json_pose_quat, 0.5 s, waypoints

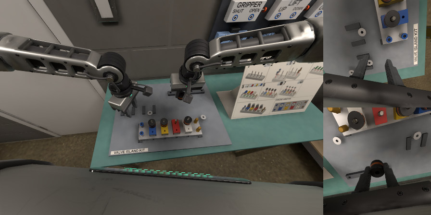R 418 -62 964, 20 3 -98, -15 99 0, 30. L 338 145 942, 0 0 -100, -95 30 -1, 41. Base. Head 4 57. Camera 109 5 1330, 54 4 -84, 7 -100 0
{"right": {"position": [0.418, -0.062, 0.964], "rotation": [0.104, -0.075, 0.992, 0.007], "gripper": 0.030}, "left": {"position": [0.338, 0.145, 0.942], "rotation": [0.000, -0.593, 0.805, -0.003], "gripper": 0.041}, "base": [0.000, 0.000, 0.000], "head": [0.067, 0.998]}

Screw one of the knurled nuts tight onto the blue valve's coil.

{"right": {"position": [0.316, -0.044, 0.960], "rotation": [0.099, -0.072, 0.992, 0.009], "gripper": 0.020}, "left": {"position": [0.442, 0.238, 0.897], "rotation": [0.002, -0.882, 0.471, 0.000]}}
